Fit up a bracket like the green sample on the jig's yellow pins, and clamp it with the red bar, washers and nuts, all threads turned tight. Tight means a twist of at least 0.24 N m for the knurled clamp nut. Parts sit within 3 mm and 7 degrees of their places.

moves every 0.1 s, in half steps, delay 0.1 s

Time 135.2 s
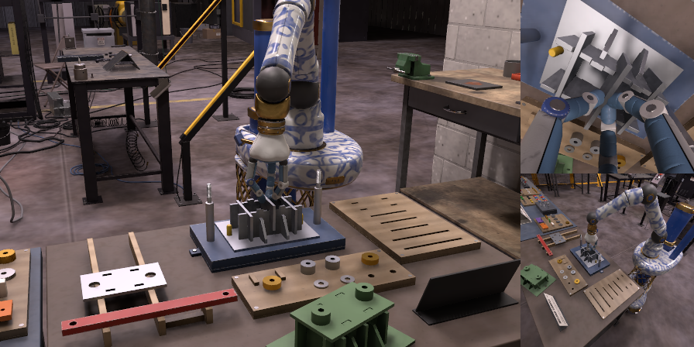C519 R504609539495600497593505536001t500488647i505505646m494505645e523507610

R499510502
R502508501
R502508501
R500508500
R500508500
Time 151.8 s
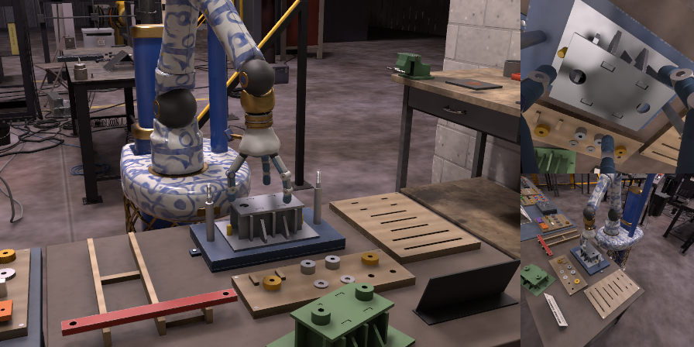C519 R501604537504600500593496536121t500431647i559535647m441535647e458492586

R500490500
R500496500
hold
hold
R500494500
R503488499500504500500t500505500i497498500m501499499
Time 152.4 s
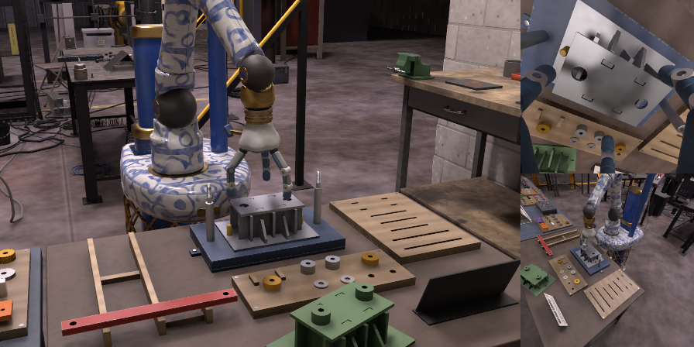C519 R501602537504600501593496536122t500431646i559535646m441535647e457491587

R510484491500508500500t500510500i492495500m506496499
R518484482501512503500t500513500i489493500m509494499
R528494468501514503500i489493500m510493500
R538504460499516502500i489494500m511493500
R544512457500518500500t500503500i489494500m511493500
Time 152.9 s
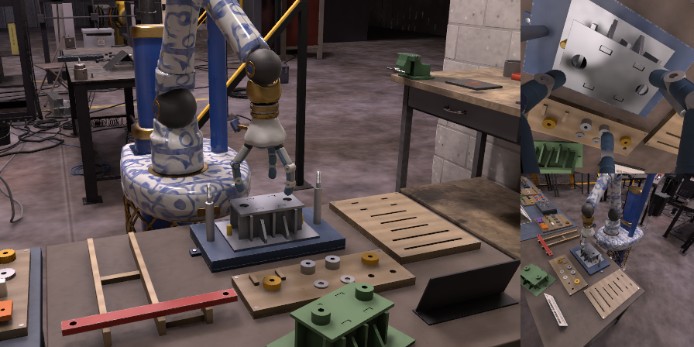C519 R505599534503600501596497528100t500443646i550528646m449530646e459492585

R544516457500516500500t500504500i489494500m511494500
R543520455500516500500t500507500i489494500m511494500
R543520455498516499500t500508500i490494500m511494500
R544520456497514501500t500509500i490494500m510494500
R544518457497514501500t500512500i490494500m510494500
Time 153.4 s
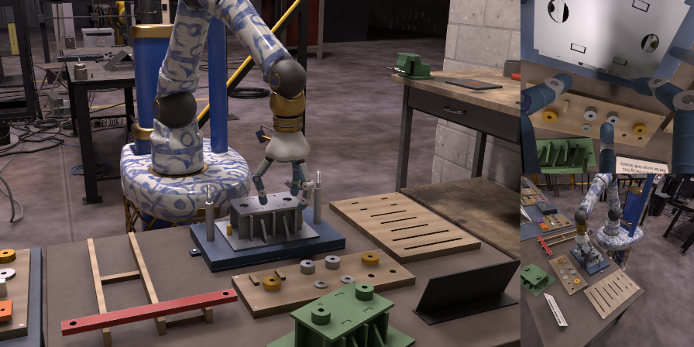C519 R516603522502600501599498513071t500450646i535520646m464520646e469498573

R544520456500516500500t500512500i496498500m508495500
R544520457498516499500t500512500i496498500m504498500
R544520457498516499500t500511500i497499500m503499500
R544520457498514499500t500503499i494496499m505497499
R541524459500514500500t500501500i499499500m501499500
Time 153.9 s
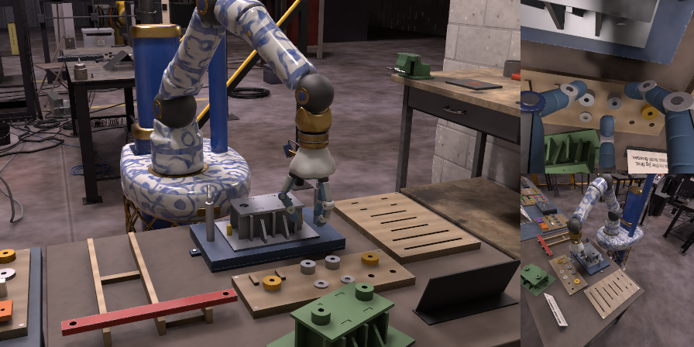C519 R528608511501600500600499499045t500467647i526515646m474515646e479508563

R538528461497516501500t500501500
R528530470497516501500t500508499i494497498m506497498
R519530480498512499500t500501500i501501500m499501500
R510524491498508499500t500502500i497499500m503499500
R504516495498504499500t500499501i503502502m497502502
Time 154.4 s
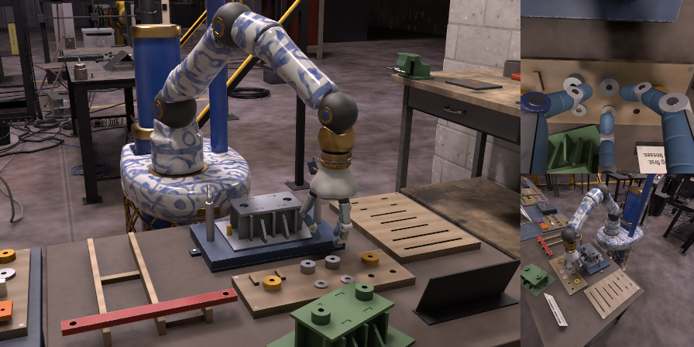C519 R537616502500600500599500486034t500473646i521512645m479512645e487519556

Ri502501501m498501501
hold
hold
hold
R499510502
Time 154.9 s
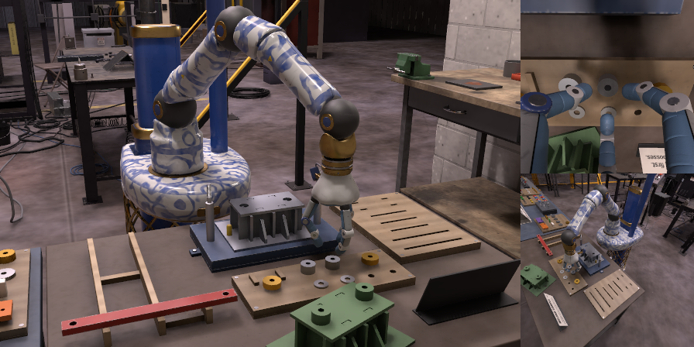C519 R537618502500600499599500485039t500472647i524514647m476514647e488520556

R499522502
R500534500
R500538500t500503500i498498500m502499500
R500536500t500505500i496497500m504498500
R500526500t500505500
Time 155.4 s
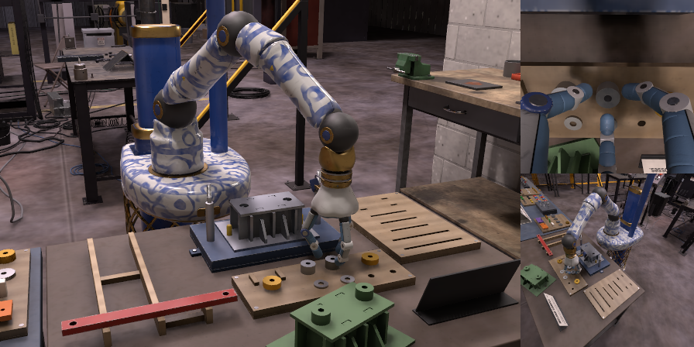C519 R537625502500600500599500485037t500473647i523513647m477513647e489522554

R500514500t500505500i495498500m504497500
R500504500t500505500i495498500m504497500
Rt500505500i495498500m504497500
Rt500501499i498499499m502499499
Rt500506497i493496496m508496496
Rt500511495i486492493m514492493
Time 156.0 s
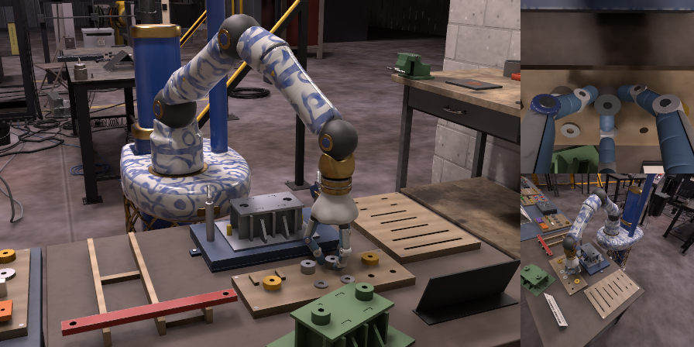C519 R537628502500600499599500485027t500479647i519511647m481511647e490524553

Rt500513494i483490491m517491491
hold
hold
R500484500500502500500
R499466502500506500500
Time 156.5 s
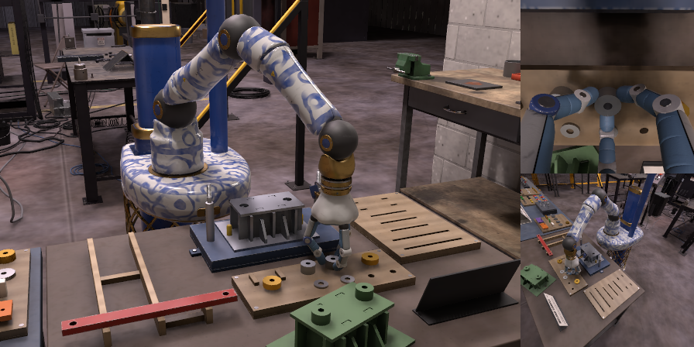C519 R537628502500600500599500485024t500481646i518510646m482510646e490524553

R492440514500514500500
R486424529500520500500
R475418550500526500500
R465426568500528500500e467430569
R457440582502528501500e462430575
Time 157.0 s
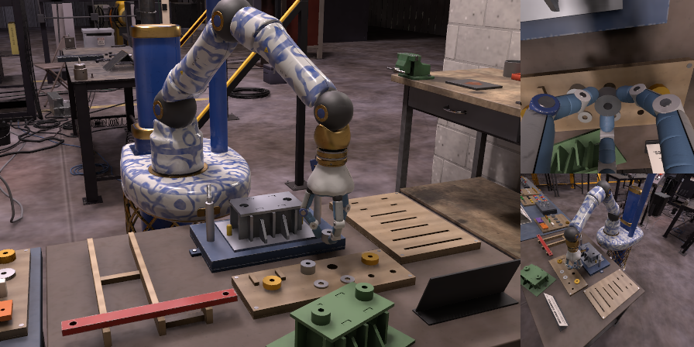C519 R534613507501600499596499471024t500481646i518510646m482510646e485513561

R454452589502528501500
R453462593502526501500
R451470597502524501500
R452484595502526501500
R455500587502526501500
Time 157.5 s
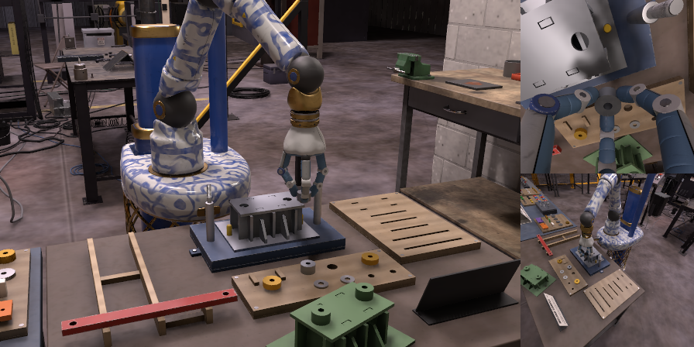C519 R523601530501600499586498449024t500481646i518510646m482510646e473497580

R470518557503520503500i484492491
R487526527503512503500
R497520507
hold
hold
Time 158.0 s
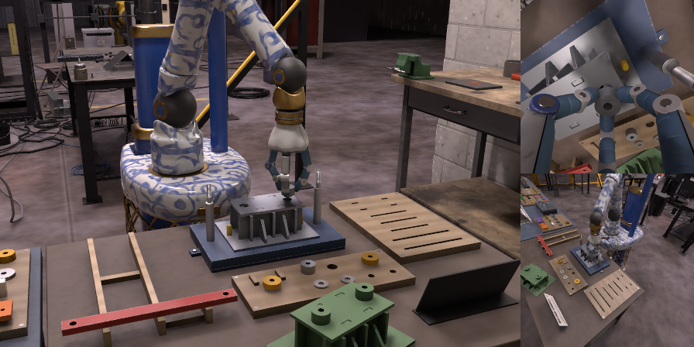C519 R516605543500600499578499437024t500481646i517510646m482510646e468493587

R500500500
hold
R499502502
R499506502498500499500
R499508502
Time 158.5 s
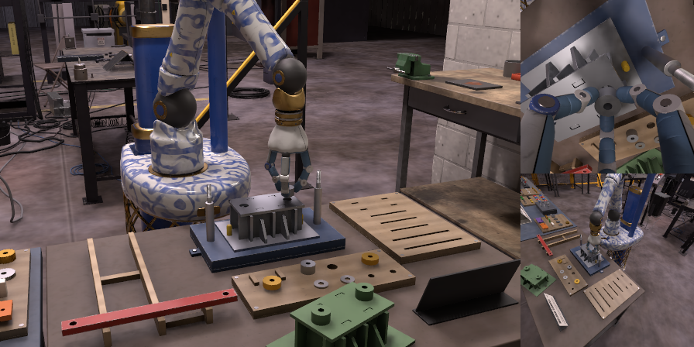C519 R516605543500600500578500437024t500481646i517510646m482510646e468493587

R500508500
R500508500
R500508500
hold
R500502500
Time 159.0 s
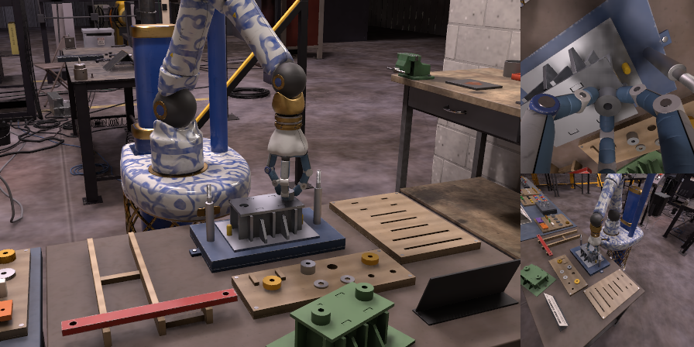C519 R516607543500600499578499437024t500481646i517510646m482510646e469494586

hold
hold
Rt500508497i488494495m513493494
R498498499t500503499i496498498m505498498
R498496499t500499500i501500500m499500500
R500494500t500499500i501501500m499501500
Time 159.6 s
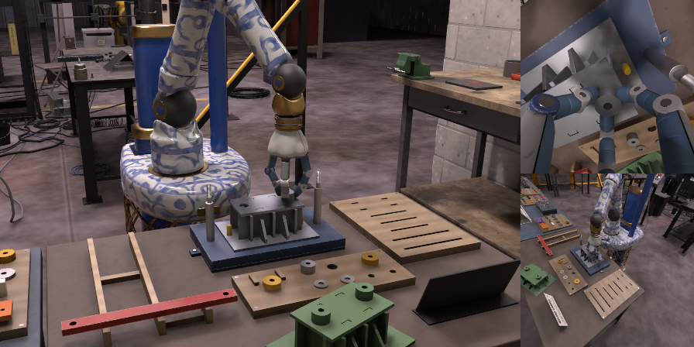C519 R516608543500600499578499437025t500480646i518510646m481510646e469494586

R500488500t500498500i501501500m498501500
R500482500t500498500i501501500m498501500
R500478500499500502500t500495500i504502500m496502500
R500480500t500495500i504502500
R500488500t500496500
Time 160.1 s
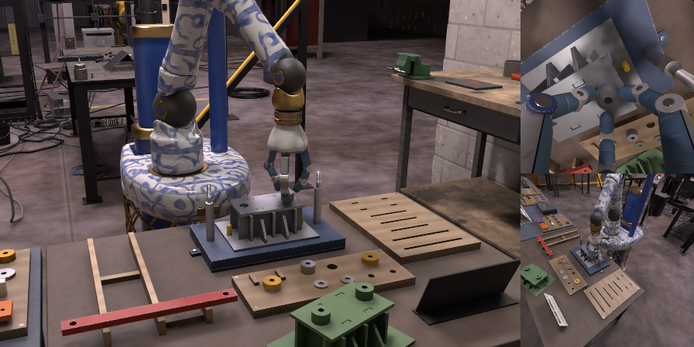C519 R516604543500600499578499437032t500477647i520512647m478512647e467493587

Rm499501500
Rt500499500i501501500
Rt500499500
R500496500
R501486492
R503480477
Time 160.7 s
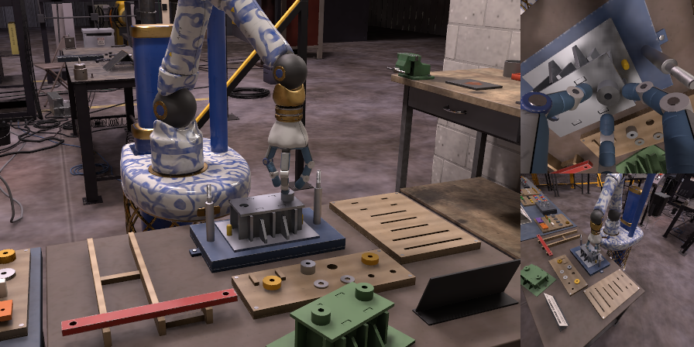C519 R516602543500600498578499437039t500472647i524514647m476514647e467493588

R510490446501500498500
R516510416
R519526397
R518532393
R518534393
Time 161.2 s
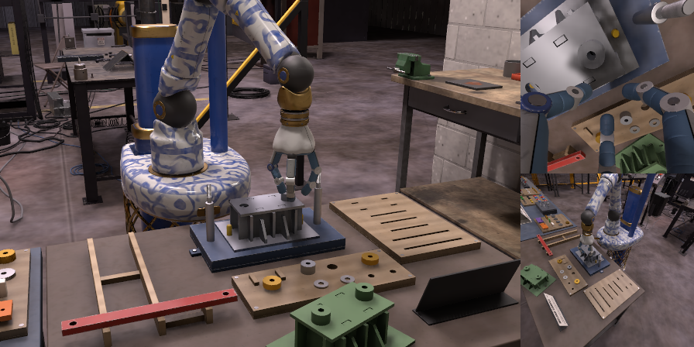C519 R519602527500600499578500437039t500472647i524514647m476514647e473497579

R518536393
R518542399
R516548409499500497500
R510546439
R506538470
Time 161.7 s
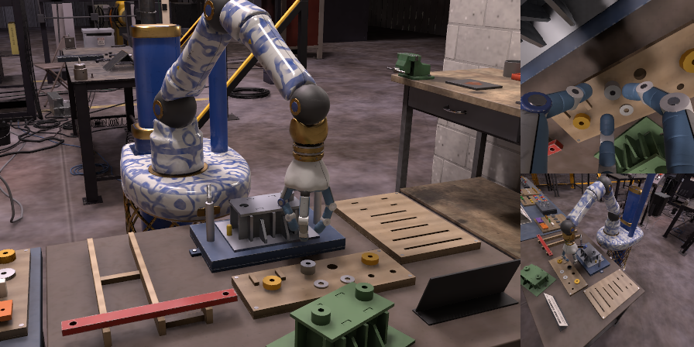C519 R524613501500600500578500437039t500472647i524514647m476514647e483512560

R504520491498500499500
hold
hold
hold
R500510500
